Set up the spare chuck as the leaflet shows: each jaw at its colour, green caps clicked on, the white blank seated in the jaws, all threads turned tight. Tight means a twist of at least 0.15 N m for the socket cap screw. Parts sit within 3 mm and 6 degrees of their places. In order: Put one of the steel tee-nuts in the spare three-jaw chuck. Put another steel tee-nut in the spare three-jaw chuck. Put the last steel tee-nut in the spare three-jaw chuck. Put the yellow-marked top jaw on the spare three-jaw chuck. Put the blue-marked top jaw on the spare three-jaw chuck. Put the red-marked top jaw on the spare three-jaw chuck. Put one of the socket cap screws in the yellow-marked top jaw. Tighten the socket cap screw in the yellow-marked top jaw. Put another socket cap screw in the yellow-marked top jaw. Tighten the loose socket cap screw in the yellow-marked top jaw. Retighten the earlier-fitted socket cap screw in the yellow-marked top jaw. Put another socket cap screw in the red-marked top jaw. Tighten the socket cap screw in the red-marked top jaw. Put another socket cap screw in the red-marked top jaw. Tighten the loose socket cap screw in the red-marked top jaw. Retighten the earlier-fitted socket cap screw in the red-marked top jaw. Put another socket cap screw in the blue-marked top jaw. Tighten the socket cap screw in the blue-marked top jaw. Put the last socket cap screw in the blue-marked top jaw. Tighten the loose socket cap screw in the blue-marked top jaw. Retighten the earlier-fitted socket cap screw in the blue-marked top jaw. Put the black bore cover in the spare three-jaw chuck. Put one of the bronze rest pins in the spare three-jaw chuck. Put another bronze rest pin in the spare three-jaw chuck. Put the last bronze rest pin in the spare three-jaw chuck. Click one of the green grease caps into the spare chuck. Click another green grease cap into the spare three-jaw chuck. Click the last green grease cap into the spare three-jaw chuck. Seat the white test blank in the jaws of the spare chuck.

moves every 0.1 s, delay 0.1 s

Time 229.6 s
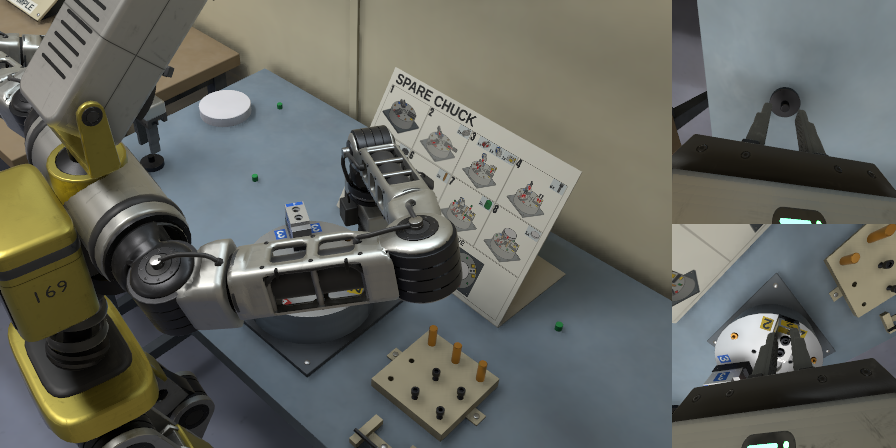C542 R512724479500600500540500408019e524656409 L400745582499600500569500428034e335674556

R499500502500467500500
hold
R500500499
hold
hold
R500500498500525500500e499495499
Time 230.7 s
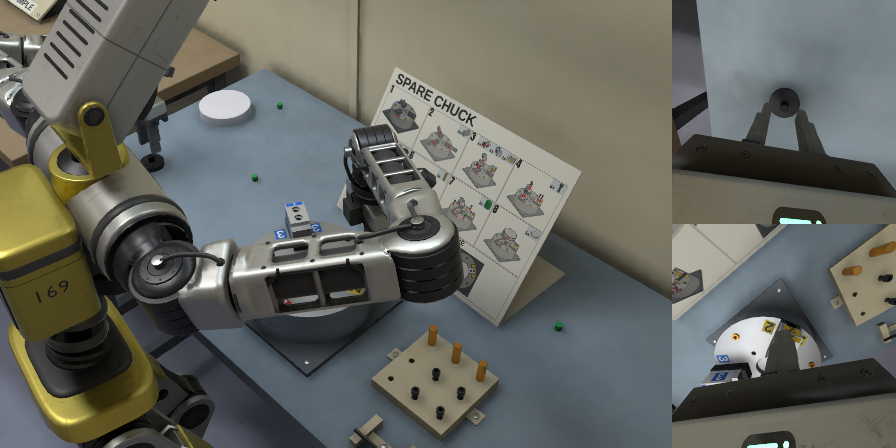C542 R514724480502600501536501407000e524656409 L401746582499600500569500428034e336675556

hold
hold
R499499500500500500500
hold
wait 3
R494501497499500502519
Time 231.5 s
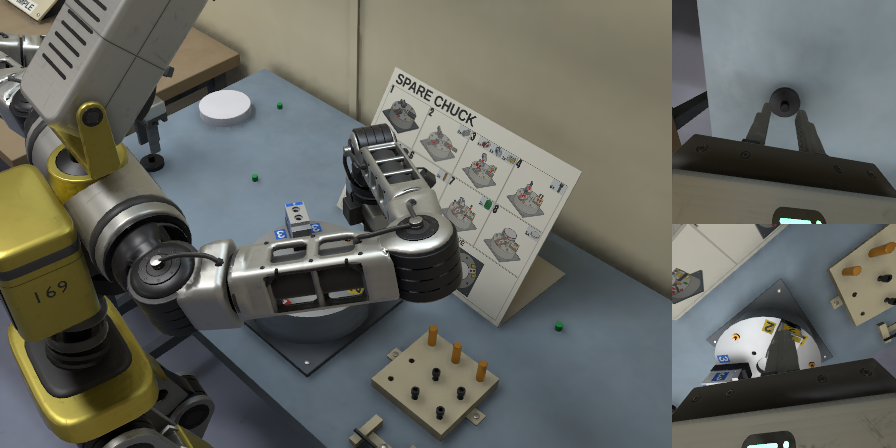C542 R514724480502600501536501407000e524656409 L401746582499600500569500428034e335675556

R491502495498500503500
R490503495
hold
hold
R501500500500500500481
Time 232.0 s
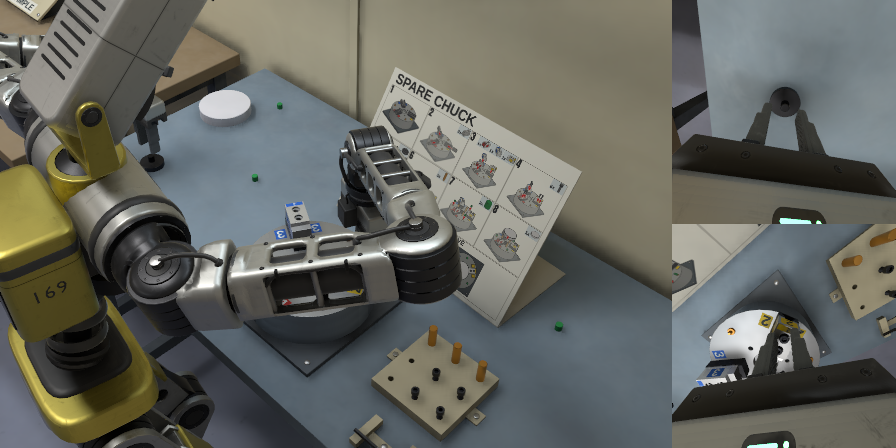C542 R511725479500600500536500407019e524656409 L400745582500600500569500428034e335675556

hold
hold
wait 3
R500500500500500500510
R500500500500500500507
hold
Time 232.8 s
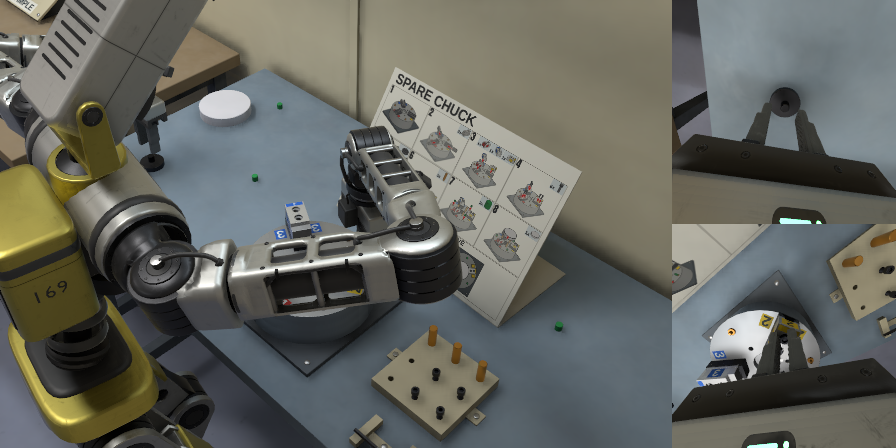C542 R511725479500600500536500407014e524656409 L400746582499600500569500428034e335675556

hold
R500500500500491500500
R499500501500475500500
R499500501500473500500
R500500501500486500500
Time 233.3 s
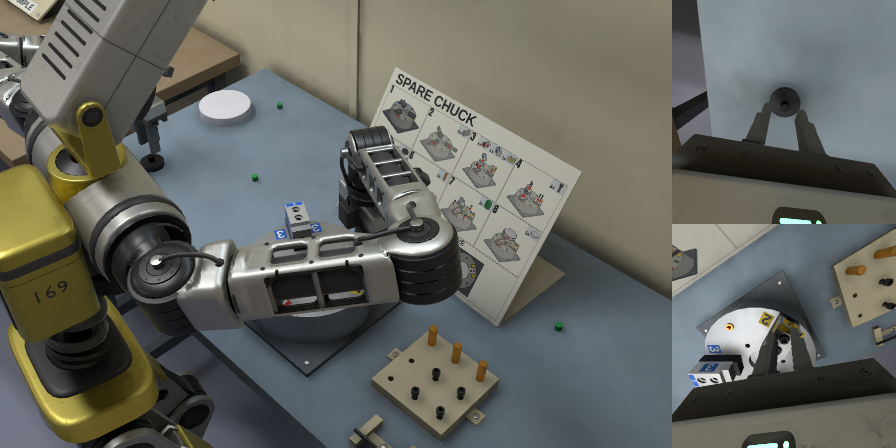C542 R511725479500600500552500415019e524657409 L400745582499600500569500428034e335675556

R500500500500497500481
hold
hold
hold
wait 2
R500500499500524500500
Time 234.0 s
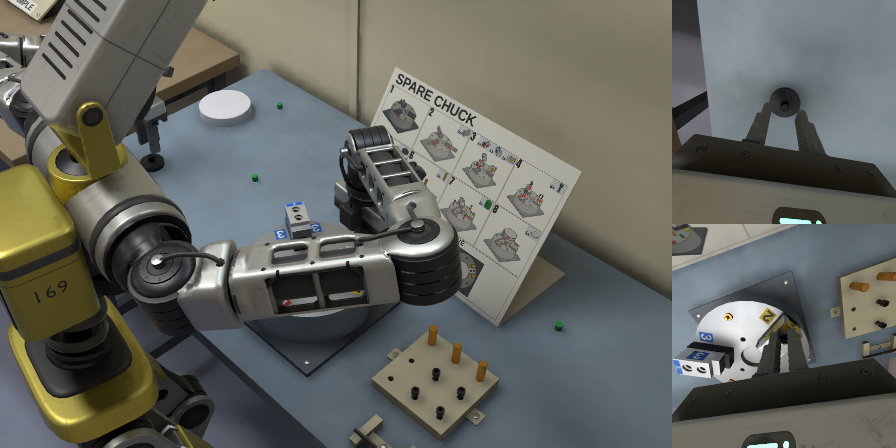C542 R511725479500600500562500422011e524657409 L401746582499600500569500428034e335675556

R501500498500545500500e499495499
R501500498500534500500
R501500499
R501500499500502500500
hold
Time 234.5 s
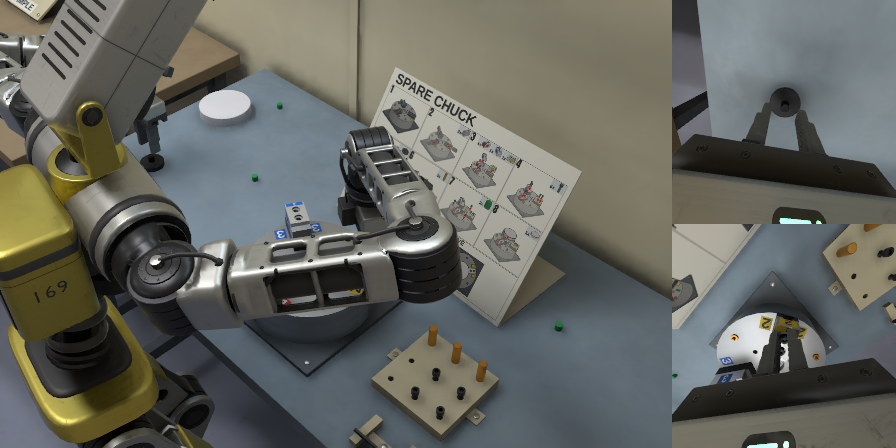C542 R511725479500600500523500403011e524656409 L400746582500600500569500428034e335675556

hold
R501500498500523500500
R501500498500544500500
R501500498499533500500
hold
